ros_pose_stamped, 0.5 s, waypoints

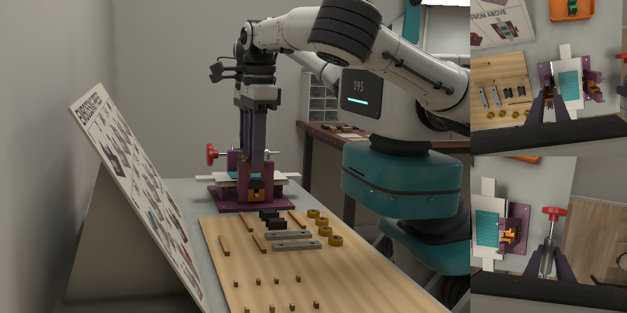R 353 -195 872, 0 0 -100, 1 -100 0, 29. L 379 28 898, 0 0 -100, 1 -100 0, 20. Base. Camera 602 976 1122, -18 -96 -21, -98 18 2
right_pose: {position: {x: 0.3530, y: -0.1947, z: 0.8721}, orientation: {x: -1.000, y: -0.006, z: 0.001, w: 0.000}}
right_gripper: {position: 0.0294}
left_pose: {position: {x: 0.3792, y: 0.0280, z: 0.8983}, orientation: {x: 1.000, y: 0.005, z: -0.001, w: 0.000}}
left_gripper: {position: 0.0204}
base: {forward: 0.0000, left: 0.0000, turn_left: 0.000}

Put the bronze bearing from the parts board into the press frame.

right_pose: {position: {x: 0.3529, y: -0.1948, z: 0.8745}, orientation: {x: -1.000, y: -0.006, z: 0.001, w: 0.000}}
right_gripper: {position: 0.0194}
left_pose: {position: {x: 0.3792, y: 0.0280, z: 0.8863}, orientation: {x: 1.000, y: 0.010, z: 0.000, w: 0.001}}
left_gripper: {position: 0.0003}
base: {forward: 0.0001, left: 0.0000, turn_left: 0.000}
